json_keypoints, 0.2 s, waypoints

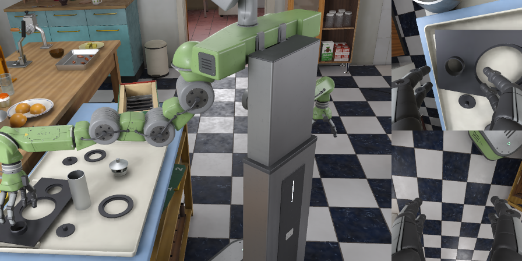R 65 -596 725, 0 0 -100, 69 72 0, 126, tips 18 -74 147, 18 74 147, -18 74 147, -18 -74 147. L 420 717 872, -11 17 -98, 53 -82 -20, 101, tips 19 58 147, 18 -58 146, -18 -58 147, -18 58 147. Base. Camera -791 1021 1756, 64 -60 -49, -70 -71 -5
{"right": {"points": [65.1, -596.7, 844.7, 14.3, -649.0, 724.6, 115.4, -543.5, 724.8], "thumb": [18.4, -73.9, 146.7], "index": [18.4, 73.7, 146.7], "middle": [-18.4, 73.7, 146.7], "ring": [-18.4, -73.7, 146.7]}, "left": {"points": [433.4, 696.1, 989.5, 452.3, 667.1, 859.8, 388.2, 766.3, 884.4], "thumb": [18.7, 58.3, 147.0], "index": [18.4, -58.4, 146.3], "middle": [-18.4, -58.0, 147.0], "ring": [-18.4, 58.0, 147.0]}, "base": [0.0, 0.0, 0.000]}

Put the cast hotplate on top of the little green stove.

{"right": {"points": [65.0, -596.7, 844.9, 14.3, -648.9, 724.7, 115.4, -543.4, 725.0], "index": [18.4, 73.6, 146.7], "middle": [-18.4, 73.6, 146.7], "ring": [-18.4, -73.6, 146.7]}, "left": {"points": [440.8, 695.6, 967.9, 459.6, 667.2, 838.0, 395.6, 766.4, 863.1], "thumb": [18.6, 58.4, 147.0], "index": [18.4, -58.2, 147.1], "middle": [-18.4, -58.4, 147.0], "ring": [-18.4, 58.4, 147.0]}, "base": [-0.1, 0.4, 0.000]}
